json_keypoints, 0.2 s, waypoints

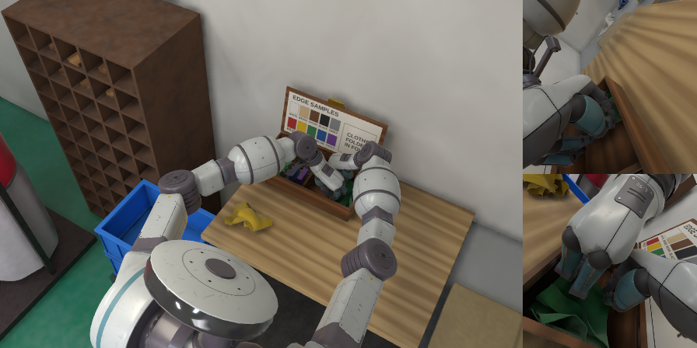R 968 91 48, 24 1 -97, 3 100 1, 0, tips 24 44 154, 30 64 155, 7 63 154. L 881 90 48, 23 0 -97, 1 100 0, 0, tips 24 -52 151, 31 -70 154, 6 -68 153. Base. Camera -220 -305 1524, 54 34 -77, 52 -85 -1
{"right": {"points": [939.3, 90.3, 164.1, 967.4, 81.0, 47.4, 968.0, 101.0, 47.7], "thumb": [24.0, 44.0, 153.8], "index": [30.5, 63.8, 155.1], "middle": [6.9, 62.9, 154.0]}, "left": {"points": [853.5, 90.2, 164.4, 881.0, 99.9, 47.6, 880.8, 79.9, 47.6], "thumb": [24.0, -51.7, 150.7], "index": [31.2, -70.4, 154.2], "middle": [6.1, -68.2, 153.3]}, "base": [0.0, 0.0, 0.000]}

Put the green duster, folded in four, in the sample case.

{"right": {"points": [939.9, 97.3, 162.5, 967.1, 87.0, 45.7, 967.7, 107.0, 45.8], "thumb": [25.4, 77.2, 140.3], "index": [28.3, 41.6, 144.8], "middle": [6.4, 53.4, 149.4]}, "left": {"points": [854.1, 97.2, 162.9, 880.9, 106.1, 45.9, 880.7, 86.2, 46.0], "thumb": [25.0, -73.9, 141.0], "index": [29.4, -52.0, 146.6], "middle": [6.6, -60.5, 149.4]}, "base": [0.1, 0.2, 0.000]}
